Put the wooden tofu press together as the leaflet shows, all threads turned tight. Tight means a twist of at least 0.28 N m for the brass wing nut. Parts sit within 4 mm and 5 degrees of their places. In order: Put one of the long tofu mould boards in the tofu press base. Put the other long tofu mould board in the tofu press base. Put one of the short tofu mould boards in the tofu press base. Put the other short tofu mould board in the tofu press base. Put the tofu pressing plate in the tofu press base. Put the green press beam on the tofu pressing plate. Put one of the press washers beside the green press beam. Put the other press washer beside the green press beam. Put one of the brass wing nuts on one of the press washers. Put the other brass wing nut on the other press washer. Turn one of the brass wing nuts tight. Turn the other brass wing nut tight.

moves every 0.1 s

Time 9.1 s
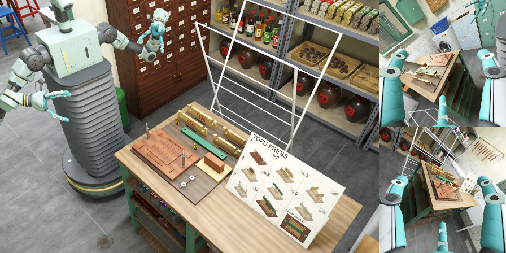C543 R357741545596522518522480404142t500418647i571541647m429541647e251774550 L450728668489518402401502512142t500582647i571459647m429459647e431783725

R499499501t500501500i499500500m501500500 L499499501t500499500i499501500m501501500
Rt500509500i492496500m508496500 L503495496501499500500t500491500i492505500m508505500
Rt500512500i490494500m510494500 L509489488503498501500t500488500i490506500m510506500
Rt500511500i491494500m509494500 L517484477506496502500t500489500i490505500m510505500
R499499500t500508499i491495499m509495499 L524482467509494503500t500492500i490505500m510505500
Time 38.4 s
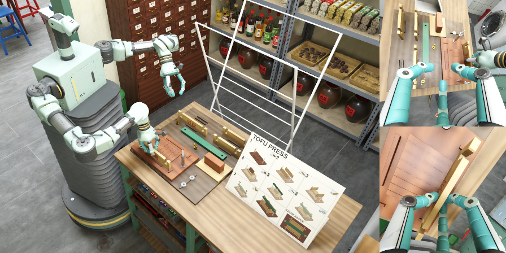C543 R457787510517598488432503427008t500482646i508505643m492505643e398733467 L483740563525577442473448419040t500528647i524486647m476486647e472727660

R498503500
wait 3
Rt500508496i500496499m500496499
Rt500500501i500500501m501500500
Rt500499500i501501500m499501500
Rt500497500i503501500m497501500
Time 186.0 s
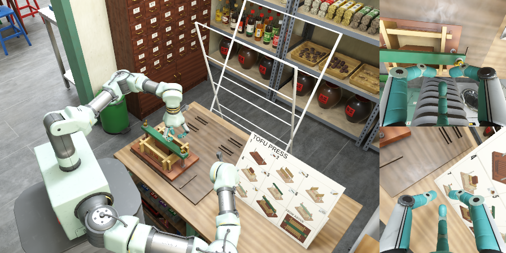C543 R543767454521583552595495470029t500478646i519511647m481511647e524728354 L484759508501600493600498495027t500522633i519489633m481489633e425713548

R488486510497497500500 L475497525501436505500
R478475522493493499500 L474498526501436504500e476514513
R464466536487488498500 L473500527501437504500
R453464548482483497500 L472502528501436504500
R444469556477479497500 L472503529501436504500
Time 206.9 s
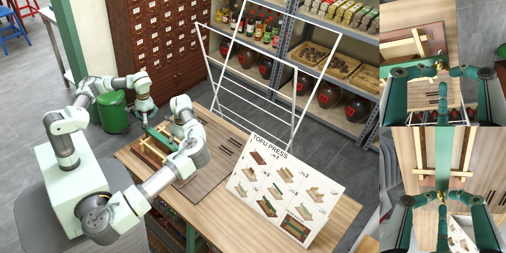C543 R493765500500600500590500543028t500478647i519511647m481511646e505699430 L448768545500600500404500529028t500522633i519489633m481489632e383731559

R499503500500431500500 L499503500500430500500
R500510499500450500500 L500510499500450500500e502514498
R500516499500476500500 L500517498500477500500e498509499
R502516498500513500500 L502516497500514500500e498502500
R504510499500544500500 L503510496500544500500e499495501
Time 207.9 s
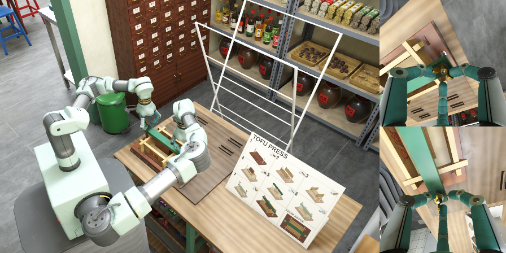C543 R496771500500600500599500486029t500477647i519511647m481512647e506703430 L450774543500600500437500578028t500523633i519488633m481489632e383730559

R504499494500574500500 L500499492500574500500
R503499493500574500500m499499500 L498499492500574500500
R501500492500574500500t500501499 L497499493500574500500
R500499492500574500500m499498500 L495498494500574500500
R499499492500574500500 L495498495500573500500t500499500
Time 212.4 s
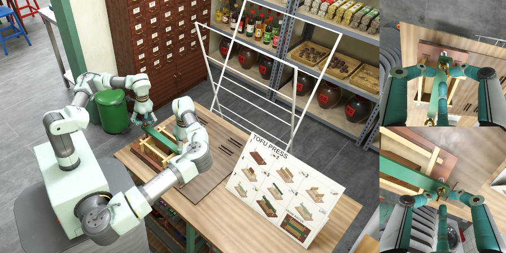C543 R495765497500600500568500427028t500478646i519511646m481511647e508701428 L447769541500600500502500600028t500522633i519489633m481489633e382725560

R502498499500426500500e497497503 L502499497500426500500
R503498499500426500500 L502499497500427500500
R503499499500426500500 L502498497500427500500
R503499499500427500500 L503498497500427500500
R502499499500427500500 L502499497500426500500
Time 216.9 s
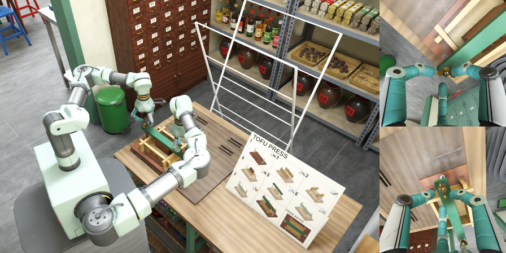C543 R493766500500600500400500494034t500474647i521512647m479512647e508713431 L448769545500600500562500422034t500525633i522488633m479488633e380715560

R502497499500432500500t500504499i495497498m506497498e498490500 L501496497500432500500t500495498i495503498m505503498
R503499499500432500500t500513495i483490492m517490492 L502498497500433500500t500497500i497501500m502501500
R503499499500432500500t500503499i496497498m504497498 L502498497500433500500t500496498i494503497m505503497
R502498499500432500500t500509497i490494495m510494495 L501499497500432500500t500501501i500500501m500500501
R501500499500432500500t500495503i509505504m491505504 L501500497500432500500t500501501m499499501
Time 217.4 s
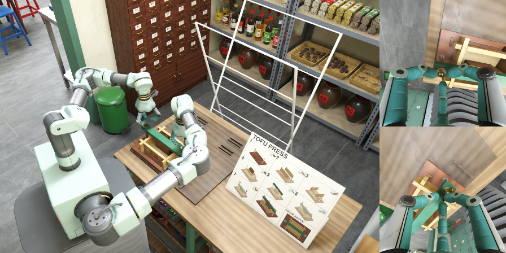C543 R494766501500600500441500419012t500483644i511506642m489506642e507708431 L449769544500600500600500497024t500521632i517490631m483490631e381718560

R500502499500436500500i508505504m492505504 L500503497500435500500
R499511498501454500500 L500510498500454500500
R500517498501478500500t500497501 L500517498500478500500
R502516497500511500500 L501515497501511500500
R504509497500538500500e502516501 L501509495501537500500
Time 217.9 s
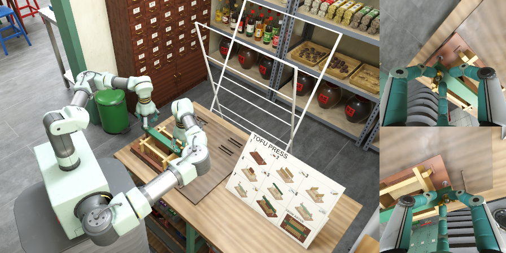C543 R495771500500600500487500401028t500478647i519511646m481511646e507708431 L450774544500600500589500546028t500522633i519489633m481489632e382723560

R504503497500555500500e502516500 L501503493501555500500
R504500496500561500500 L500500493500561500500
R504500495500562500500 L499499493500563500500
R503499494500562500500m500498500 L498499493500562500500
R502499494500556500500i500502501 L498499494500556500500
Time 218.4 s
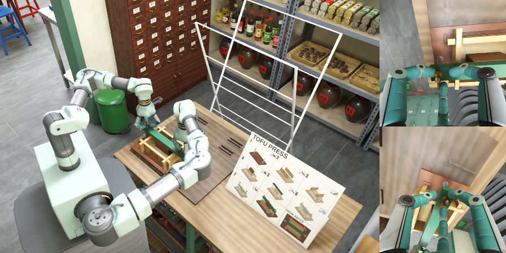C543 R497771499500600500416500445029t500478647i520509646m480513647e509713430 L450775541500600500593500462028t500522633i519488633m481490632e382720560

R501499494500549500500i499503501m500497500 L497499495500549500500
R501499495500544500500m501496500 L497499496500544500500i500503500m500497501
R500500495500542500500i499505500 L497499496500541500500i500503499
R500500495500541500500m501494499 L497499496500541500500i500504499
R499500495500541499500i499506500e501513499 L497499497500541500500m501496501
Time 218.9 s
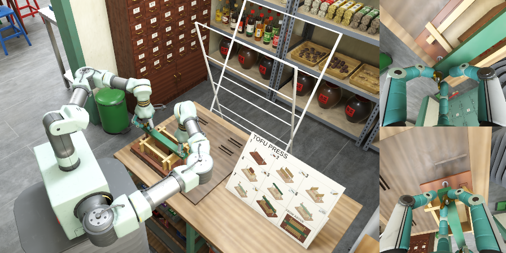C543 R497771497500600500400500505030t500478647i520508646m480514647e510717428 L448775540500600500553500415029t500522633i520486633m480491632e381717560

R499500495500541499500m502493498 L496499497500541500500i499505499m501495501
R499500495500541500500i498507500m502492498 L496499498500541500500i499506499
R499499495500541500500i498508501 L496499498500541500500m501493501
R498499496500539500500m502490498 L496499498500539500500i499508498
R498499497500529500500i498510501 L497499499500529500500
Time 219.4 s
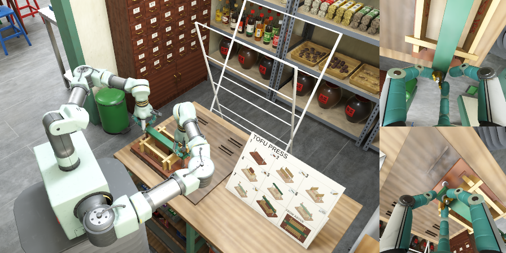C543 R496771496500600500416500554031t500478647i520505646m480517647e511721427 L447774540500600500504500400030t500522633i520484633m479494632e380715560

Rm503488497 Li498510498
Ri499512501m503487497 Li497511497
Ri499514502m504486497 Lm501489501
Ri498515502m504485497 Li497512496m501488501
Ri498516502m504484496 L500499498i496513496m502487501
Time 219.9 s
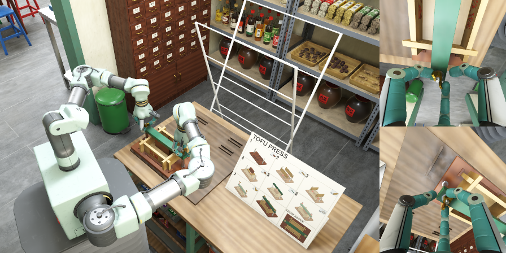C543 R496771496500600500423500564031t500478647i521504646m481518647e511722427 L447775540500600500491500400030t500522633i520484633m479495632e379715560

R500499498500507500500i498517502m504483496 L500499498500506500500i496514496m502486501
R499499497500518500500i498518502m505482496 L499499498500514501500i496515496m502485502
R499500497500523500500i498519502 L498499499500521501500
R499500498500518500500i497520501m505481495 L498499499500525500500i496516495m502484501
Ri497521501m505480494 L498499499500522500500m503484501
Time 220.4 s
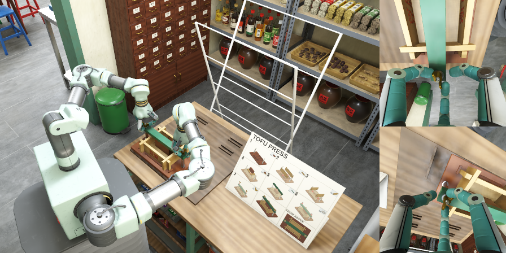C543 R496771496500600500436500577031t500478647i521505646m481518648e511723427 L446775540500600500474500403030t500522633i520484633m479494632e379714560

Ri497522501m505479494 L499499499500515500500i496517495m503483501
Ri497523501m506478494 Lm504481501
Ri497524501m506478493 Li495518494m503482501
Ri496525501m506477493 Li495519493m503481501
Rm506476493 Li495520493
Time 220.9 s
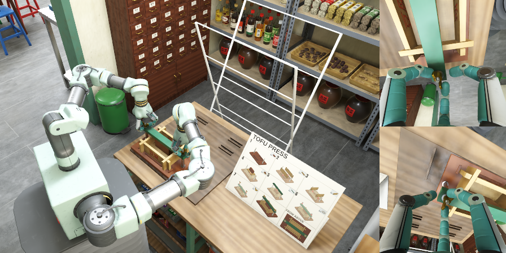C543 R496771496500600500438500578031t500478647i521506646m481517647e511723427 L446775540500600500464500407030t500522633i520484633m479494632e378714560

Ri496526501m506475493 Lm504480502
R500499499500499499500i495527501m506475492 L500499498500499500500i495521492m504480501
R501499500500482499500m506474492 L502499498500483500500i495521492m504479501
R503499501500463499500t500497500i497529499m504476492 L503499498500464500500t500503500i497521492m502477501
R504496503500450500500m504478492 L505496498500451500500i498520492m501476500
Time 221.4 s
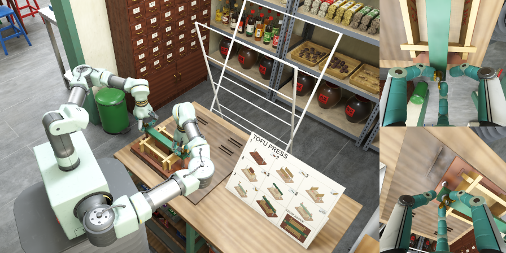C543 R496771496500600500420500560031t500476647i518515647m480509646e511722427 L446775540500600500488500401030t500524633i520489633m480488633e379715560

R503492504500448500500i500525499 L505491498500449500500i498518492m501477500
R501484504500453500500i500522499m503483493 L505484499500454500500
R498477501501460499500t500497500i500517497m498497498 L501476499501461500500t500503500i501512494m498484499
R498466490504472497500t500488500i509510497m487521505e505479490 L494467500503473497500t500508502i510487508m490489502
R499459476508483495500t500483500i517497500m481528507 L485461500506484493500t500512508i517476519m482493511
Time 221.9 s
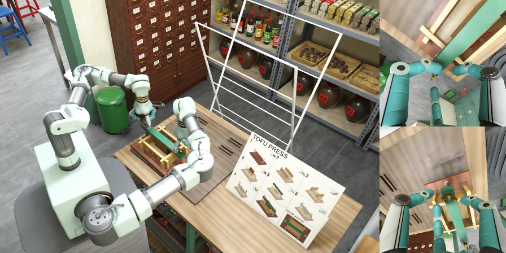C543 R497763496502600502400501505054t500467647i524540645m475503644e511713427 L447767540501600502545501411050t500530634i525498632m475464635e380714560

R500458459513490492500i515488502 L474459500510491488500t500514511i514477517m485507512
R500462446518492490500i509486502m491513502 L465463500513492485500t500509509i509486510m492514509
R499468440520492488500i503490501m496505500 L460467501515492483500i503494503m499513503
R499471440520492488500i502493500 L459470501516491482500m500508501
R499478453515494491500 L467477501513493486500
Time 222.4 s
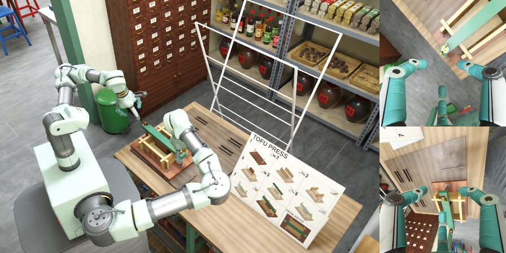C543 R498749476515595528402517495070t500457647i537523647m463521647e522709402 L433752541522595522557506418069t500541645i537479646m462477646e361712557

R499486472509496495500 L480486501t500502500m500502500
Ri500499500
Lt500501500
hold
hold
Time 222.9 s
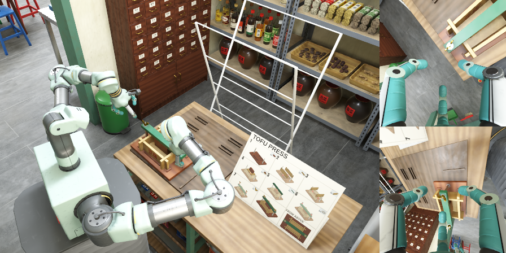C543 R498747472516593534402520494070t500457647i537522647m463521647e524709394 L431750542525593527559507419070t500543645i537479646m462478646e354712556

hold
hold
hold
hold
hold
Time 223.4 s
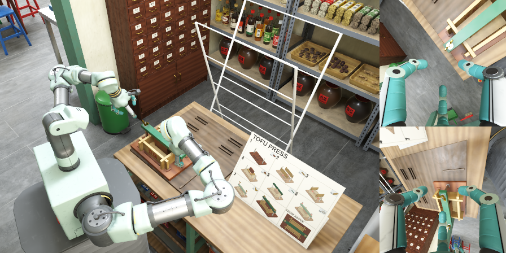C543 R498747471516593534402520494070t500457647i537522647m463521647e524709394 L430750542525593527559507419070t500543645i537479646m462478646e354712556

hold
hold
hold
hold
hold
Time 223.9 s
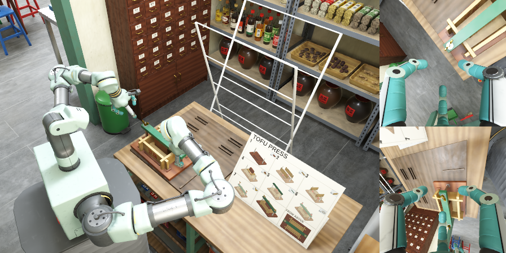C543 R498747471516593534402520494070t500457647i537522647m463521647e524709394 L430750542525593527559507419070t500543645i537479646m462478646e354712556

hold
hold
hold
hold
hold
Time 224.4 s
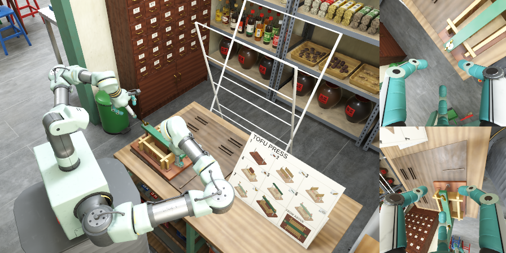C543 R498747471516593534402520494070t500457647i537522647m463521647e524709394 L430750542525593527559507419070t500543645i537479646m462478646e354712556

done
